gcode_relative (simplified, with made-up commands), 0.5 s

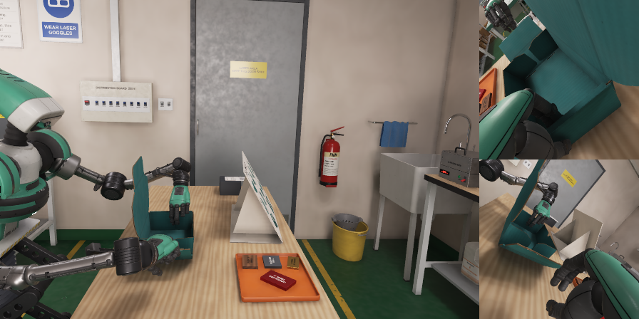R 566 -318 89, 15 46 -87, 28 83 49, 19, tips 15 30 124, 24 63 126, 6 64 125, -10 40 66, -21 39 59. L 572 122 38, 1 6 -100, 6 100 6, 5, tips 15 -32 124, 24 -53 125, 6 -51 124, -10 -43 54, -22 -42 50. Base. Camera 664 -1174 546, 11 97 -20, 99 -11 3

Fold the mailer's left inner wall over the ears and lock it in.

T1 G91 G1 X3.0 Y6.0 Z-7.4 A0.5 B-0.3 C0.7 S19.5
T2 G91 G1 X-0.4 Y-0.4 Z-3.2 A0.0 B0.0 C0.0 S0.0
